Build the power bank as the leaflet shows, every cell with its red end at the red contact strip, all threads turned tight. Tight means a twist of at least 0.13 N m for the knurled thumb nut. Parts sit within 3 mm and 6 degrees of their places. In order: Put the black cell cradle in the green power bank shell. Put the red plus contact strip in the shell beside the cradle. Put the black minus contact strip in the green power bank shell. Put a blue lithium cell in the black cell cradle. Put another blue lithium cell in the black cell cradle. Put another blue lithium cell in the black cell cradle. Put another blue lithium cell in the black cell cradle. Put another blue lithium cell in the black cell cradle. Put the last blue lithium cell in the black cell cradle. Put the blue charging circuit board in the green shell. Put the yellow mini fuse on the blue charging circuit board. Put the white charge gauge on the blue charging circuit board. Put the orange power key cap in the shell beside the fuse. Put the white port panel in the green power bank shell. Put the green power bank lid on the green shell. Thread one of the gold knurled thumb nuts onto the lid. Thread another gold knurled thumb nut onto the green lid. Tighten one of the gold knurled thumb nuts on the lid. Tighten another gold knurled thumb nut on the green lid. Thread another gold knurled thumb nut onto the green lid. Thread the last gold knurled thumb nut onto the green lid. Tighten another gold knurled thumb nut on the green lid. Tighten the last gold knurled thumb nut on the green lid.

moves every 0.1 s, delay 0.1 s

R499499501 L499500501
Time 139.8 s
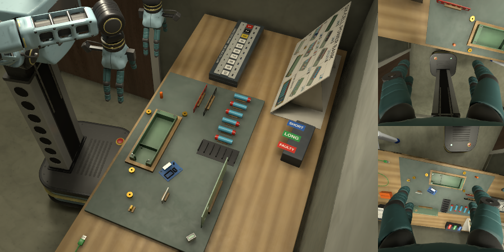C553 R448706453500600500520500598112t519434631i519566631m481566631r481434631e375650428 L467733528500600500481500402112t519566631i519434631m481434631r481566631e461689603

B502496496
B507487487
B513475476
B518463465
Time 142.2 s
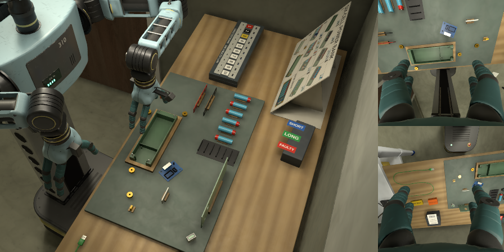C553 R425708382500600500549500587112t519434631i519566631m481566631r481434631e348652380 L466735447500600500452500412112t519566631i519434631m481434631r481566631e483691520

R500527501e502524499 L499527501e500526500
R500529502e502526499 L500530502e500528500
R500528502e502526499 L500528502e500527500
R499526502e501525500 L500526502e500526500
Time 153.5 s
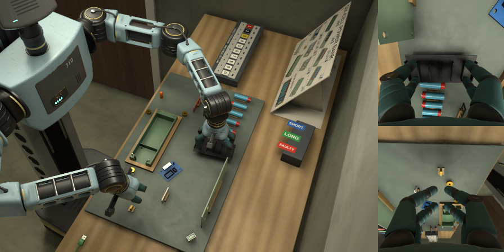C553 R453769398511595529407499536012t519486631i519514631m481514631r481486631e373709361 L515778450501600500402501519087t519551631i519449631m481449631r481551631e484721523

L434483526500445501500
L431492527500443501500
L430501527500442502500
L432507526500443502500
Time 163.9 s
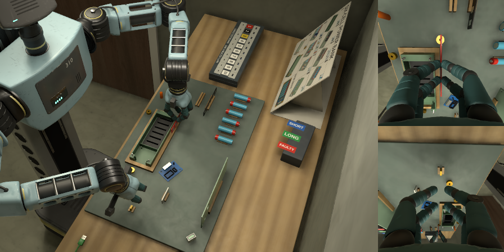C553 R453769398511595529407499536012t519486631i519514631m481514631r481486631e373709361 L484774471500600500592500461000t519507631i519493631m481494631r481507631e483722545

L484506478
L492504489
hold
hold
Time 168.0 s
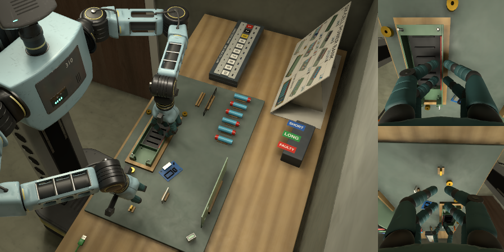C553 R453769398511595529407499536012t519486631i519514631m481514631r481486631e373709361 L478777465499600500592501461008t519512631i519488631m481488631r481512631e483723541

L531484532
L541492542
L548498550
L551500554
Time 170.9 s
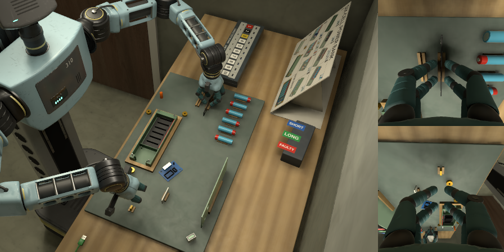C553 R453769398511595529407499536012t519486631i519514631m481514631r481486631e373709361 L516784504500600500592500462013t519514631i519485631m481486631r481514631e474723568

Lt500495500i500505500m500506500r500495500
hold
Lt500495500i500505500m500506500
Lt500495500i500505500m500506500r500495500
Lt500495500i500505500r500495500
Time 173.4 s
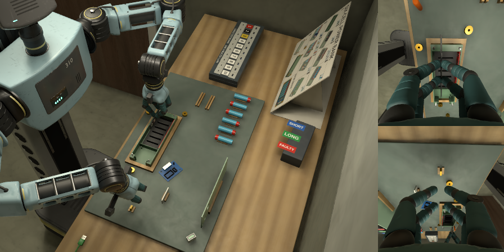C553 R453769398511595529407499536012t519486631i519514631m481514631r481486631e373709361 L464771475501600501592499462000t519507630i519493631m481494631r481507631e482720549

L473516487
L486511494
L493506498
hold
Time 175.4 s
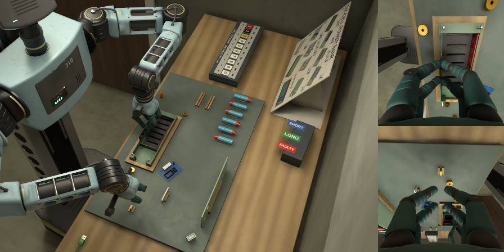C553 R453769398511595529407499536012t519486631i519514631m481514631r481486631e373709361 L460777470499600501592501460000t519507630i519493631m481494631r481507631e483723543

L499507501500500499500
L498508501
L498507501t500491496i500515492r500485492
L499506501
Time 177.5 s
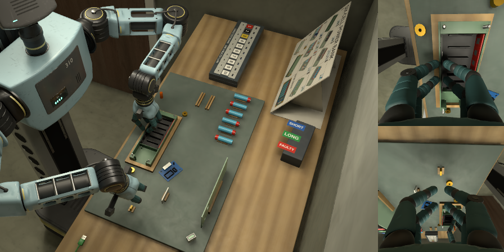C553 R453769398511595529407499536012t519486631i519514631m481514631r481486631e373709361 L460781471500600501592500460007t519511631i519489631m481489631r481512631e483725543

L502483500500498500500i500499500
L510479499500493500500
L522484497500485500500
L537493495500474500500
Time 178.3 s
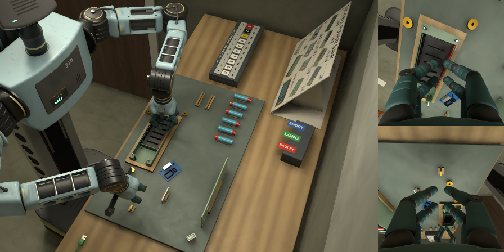C553 R453769398511595529407499536012t519486631i519514631m481514631r481486631e373709361 L481775467498600501600502508008t519512631i519487631m481487631r481513631e483723543

L571501490500451498500e503498480
L571504490500451498500e503501475
L570506490500452498500e502501470
L564509491499456498500
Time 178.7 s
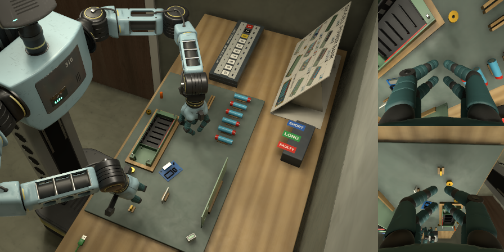C553 R453769398511595529407499536012t519486631i519514631m481514631r481486631e373709361 L507776463498600501577501563008t519512631i519487631m481487631r481513631e484722534

L554511493500462497500
L540511495500472497500
L525509497500483497500
L512506499499491498500
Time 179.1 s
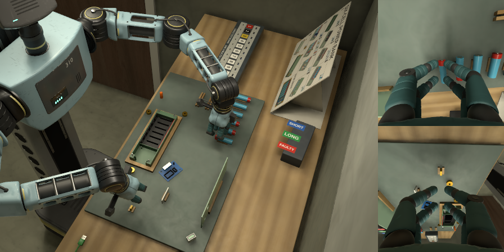C553 R453769398511595529407499536012t519486631i519514631m481514631r481486631e373709361 L526780460499600500542500591008t519512631i519487631m481487631r481513631e484723524

hold
hold
L499500500500500499500
hold
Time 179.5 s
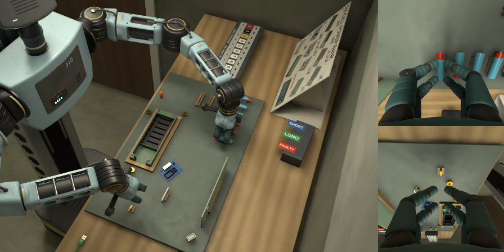C553 R453769398511595529407499536012t519486631i519514631m481514631r481486631e373709361 L527781460500600500538500592008t519512631i519487631m481487631r481513631e484724524

L499499500
L499503500t500508500i500493500m500493500r500507500
L498509500
L498514499500501499500i500494500
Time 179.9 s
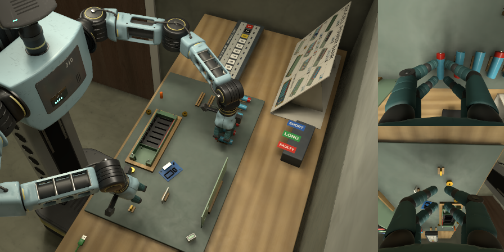C553 R452769398511595529407499536012t519486631i519514631m481514631r481486631e373709361 L527782460500600500539500592018t519518631i519483631m481483631r481517631e484724524

L498514500
L499510500
hold
hold
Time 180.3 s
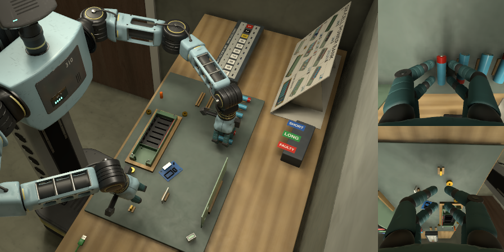C553 R453769398511595529407499536012t519486631i519514631m481514631r481486631e373709361 L527786460501600500539500592023t519520631i519480631m481481631r481519631e483726523

hold
Lt500496500i500505500m500506500r500495500
hold
Lt500496500i500505500
Li500501500m500501500r500499500
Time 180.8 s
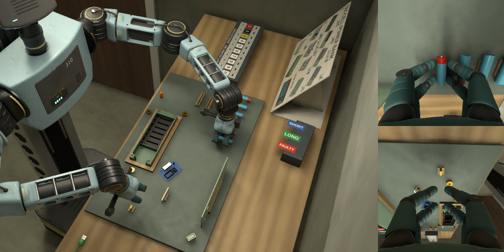C553 R453769398511595529407499536012t519486631i519514631m481514631r481486631e373709361 L527786460501600500539500592017t519517631i519484631m481485631r481517631e484726523

Lt500495498i500509496m500509496r500491496
Lt500490495i500517492m500518491r500482492
L499498501t500486494i500523489m500524488r500476489
L498491501
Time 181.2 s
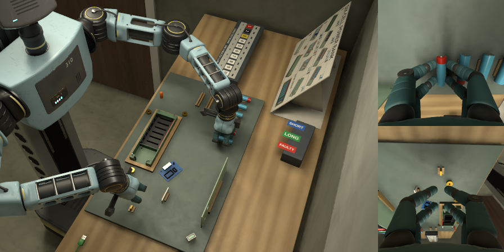C553 R453769398511595529407499536012t519486631i519514631m481514631r481486631e373709361 L527786460501600500539500592012t519515630i519486630m481487630r481515630e484726523

L497482501500502500500i500521490
L493471503499509501500
L489465505498518501500
L482471508496530503500
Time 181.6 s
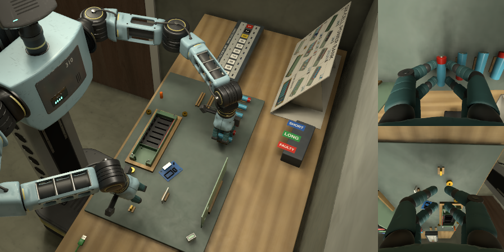C553 R453769398511595529407499536012t519486631i519514631m481514631r481486631e373709361 L526779460500600499545501589012t519515630i519487630m481487630r481514630e484722526

L475482510495541504500
L471493512495549506500
L468498513496554507500
L467500512497556508500
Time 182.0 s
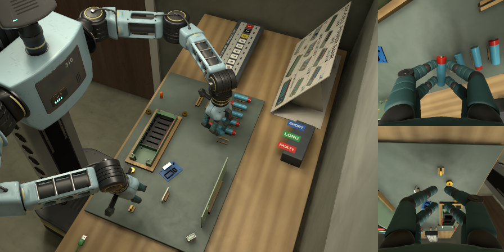C553 R452769398511595529407499536012t519486631i519514631m481514631r481486631e373709361 L517773463494600495583508556012t519515630i519487630m481487630r481514630e484722535

L466500512498557509500
L466500512500557509500
L466500511501556509500
L466500510503556509500
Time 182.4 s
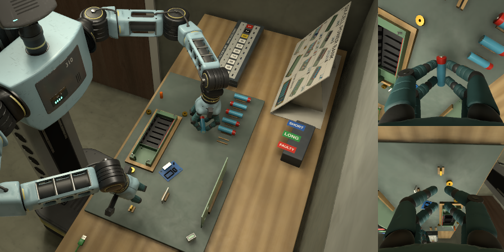C553 R453769398511595529407499536012t519486631i519514631m481514631r481486631e373709361 L505773467483599501598517490012t519515630i519487630m481487630r481514630e484723537

L466500510504556508500
L465500510505557508500e501490490
Re502498501 L464500511506557507500e501479489
L464500511508557505500e500471488
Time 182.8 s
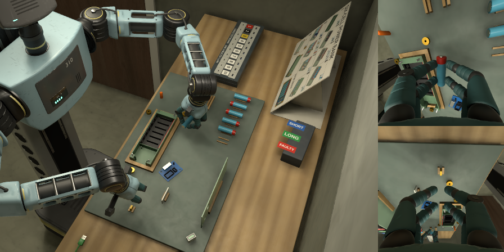C553 R453769398511595529407499536012t519486631i519514631m481514631r481486631e373708361 L493774471481596519567527431011t519515630i519487630m481487630r481514630e484720535

L464500511508556504500e499470486
L464499511509555503500e498472485
L465499511509553502500e497471484
L469501511508547500500e497479486
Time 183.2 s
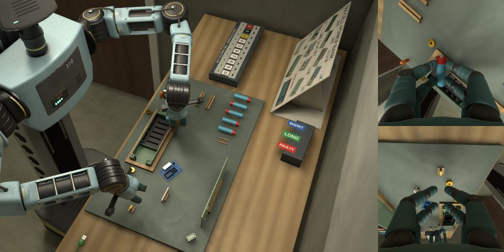C553 R453769398511595529407499536012t519486631i519514631m481514631r481486631e373708362 L481774475498593537507537407011t519515630i519487630m481487630r481514630e484710530

L475503509506538500500e498488490
L483512506504525500500
L490519504502514500500
L496517502501506500500
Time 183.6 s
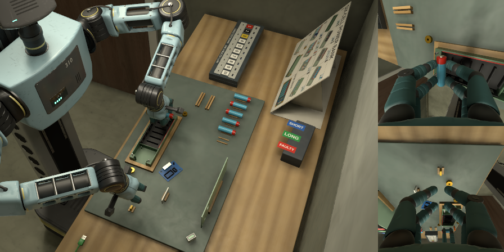C553 R452769398511595529407499536012t519486631i519514631m481514631r481486631e373708362 L473776478516590541468544416011t519515630i519487630m481487630r481514630e483708527

hold
L499502501
hold
hold
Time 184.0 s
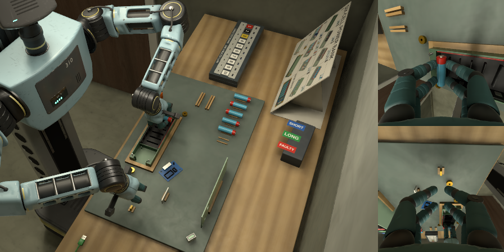C553 R452769398511595529407499536012t519486631i519514631m481514631r481486631e373708362 L472780478517590541465544417011t519515630i519487630m481487630r481514630e483709527

L499503501500499501500
L500507501500499502500
L500509502
L500508502
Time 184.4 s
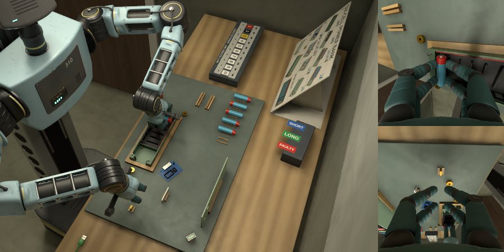C553 R453769398511595529407499536012t519486631i519514631m481514631r481486631e373708362 L472782478515590541465544417011t519515630i519487630m481487630r481514630e484710527

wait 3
L499500500t500491496i500516493m500517492r500483492
Lt500497499i500505498m500506498r500494498
L499500501t500501500i500499500m500499500r500501500
Lt500503500i500497500m500497500r500503500
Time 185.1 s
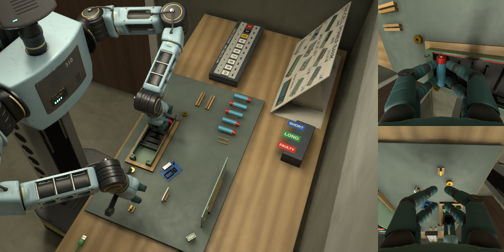C553 R453769398511595529407499536012t519486631i519514631m481514631r481486631e373708362 L473783478515590541465544417013t519515630i519486630m481486631r481515630e484711526

Lt500502500r500502500
hold
L500498501t500499500
L500494501
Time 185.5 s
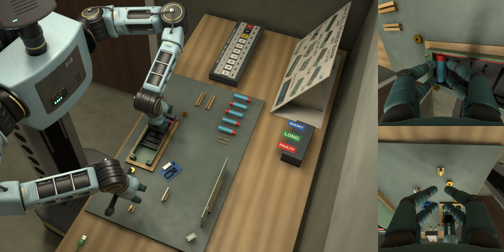C553 R452769398511595529407499536012t519486631i519514631m481514631r481486631e373708362 L472783479515590541465544417017t519518630i519485630m481484630r481517631e484710526

L500488501i500498500m500499500
L503478503t500501500i500497500m500497500r500501500
L509470505498500500500t500502501i500497501r500502500
L521471510496500501500t500503501
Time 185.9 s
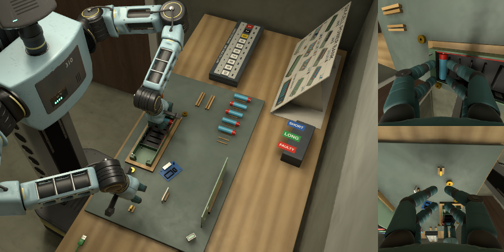C553 R453769398511595529407499536012t519486631i519514631m481514631r481486631e373708362 L473778479515590541465543417019t519517630i519482630m481482631r481518631e483708529

L534478515495500502500
L548488521493500503500
L557495525491500504500i500499500
L562499527490500504500
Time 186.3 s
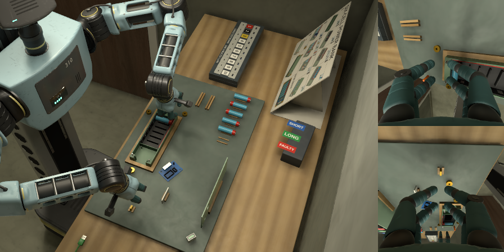C553 R452769398511595529407499536012t519486631i519514631m481514631r481486631e373708362 L486771484512593534464536414023t519519631i519481631m481481631r481519631e482707543

L564500528490500503500
L564500528490500503500e493505526
L564500528490500502500
L564503527489500502500
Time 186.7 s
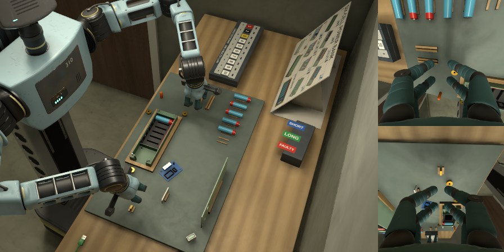C553 R453769398511595529407499536012t519486631i519514631m481514631r481486631e373708362 L512771494506598520463521410023t519520631i519480631m481481631r481519631e480709554

L564507527489500502500
L563513527489501502500
L561517526490501502500
L552519523492501501500
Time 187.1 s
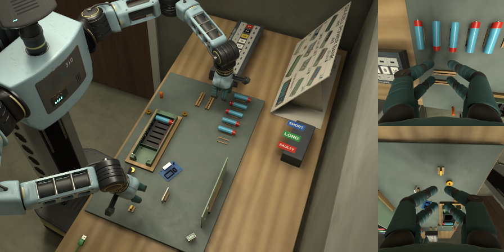C553 R453769398511595529407499536012t519486631i519514631m481514631r481486631e373708362 L532774503502600508462508408023t519520631i519480631m481481631r481519631e480713554

L541518517493500501500
L527515511
L515510506
L506505502499500499500
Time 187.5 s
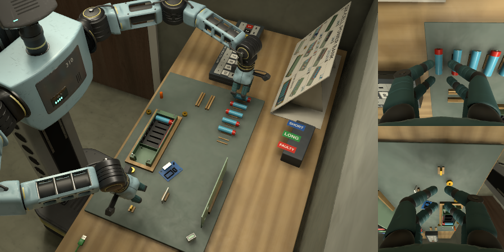C553 R453769398511595529407499536012t519486631i519514631m481514631r481486631e373708362 L547780509499600500462500408023t519520631i519480631m481481631r481519631e482717548

hold
hold
hold
hold
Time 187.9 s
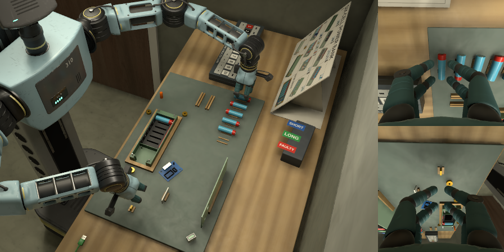C553 R453769398511595529407499536012t519486631i519514631m481514631r481486631e373708362 L548781509500600500462500408023t519520631i519480631m481481631r481519631e482717548

hold
L498499500
hold
L498499500
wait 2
L498506500
L497512499
L497515499
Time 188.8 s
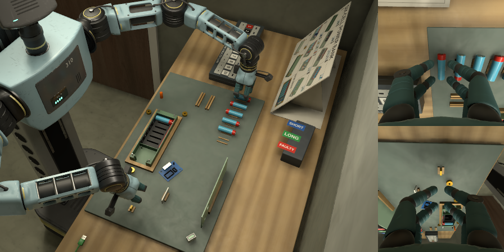C553 R453769398511595529407499536012t519486631i519514631m481514631r481486631e373708362 L547782509500600500462500408023t519520631i519480631m481481631r481519631e482718548

L498513500500500499500
hold
L498503501
L498500500
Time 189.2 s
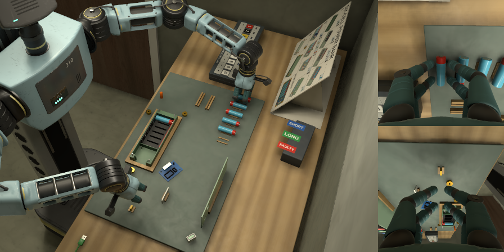C553 R453769398511595529407499536012t519486631i519514631m481514631r481486631e373708362 L547786508500600500462500408023t519520631i519480631m481481631r481519631e482719548

hold
hold
Lt500496500i500505500m500504500r500496500
hold
Lt500496500
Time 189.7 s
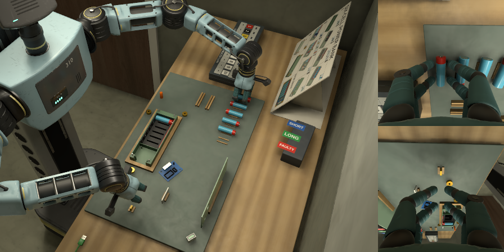C553 R453769398511595529407499536012t519486631i519514631m481514631r481486631e373708362 L547787508500600500462500408020t519518631i519482631m481482631r481518631e482719548

hold
Lt500497499i500507498m500506498r500494498
Lt500491496i500516493m500515494r500485494
Lt500485493i500523488m500523489r500478489
Lt500486494i500521490m500521490r500479490
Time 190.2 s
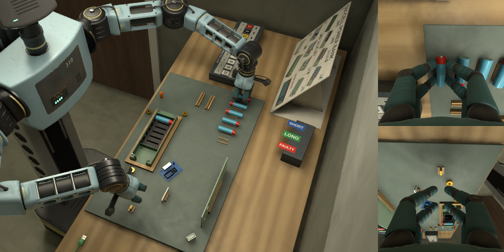C553 R453769398511595529407499536012t519486631i519514631m481514631r481486631e373708362 L547787508500600500462500408012t519514630i519486630m481486630r481514630e482719548

L499498500
L499492500
L498483500
L494471498501500500500
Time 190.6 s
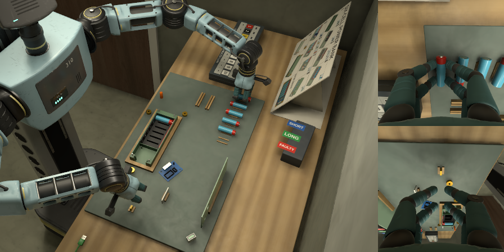C553 R453769398511595529407499536012t519486631i519514631m481514631r481486631e373708362 L547784508500600500462500408012t519514630i519486630m481486630r481514630e482718549

L487462495502500500500
L475464489503500499500e495480511
L462472484504500498500e495484514
L449484478506500498500e494489514
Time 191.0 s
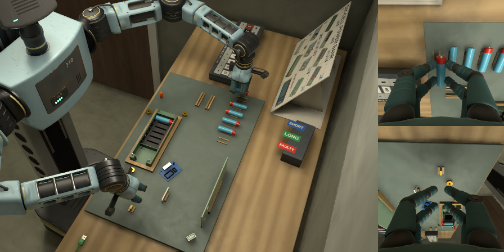C553 R453769398511595529407499536012t519486631i519514631m481514631r481486631e373708362 L540772505502600503462504408012t519514630i519486630m481486630r481514630e480712553

L440493473507500498500e496493509
L435498470508500498500
L433500470508500498500
L433500470508500498500
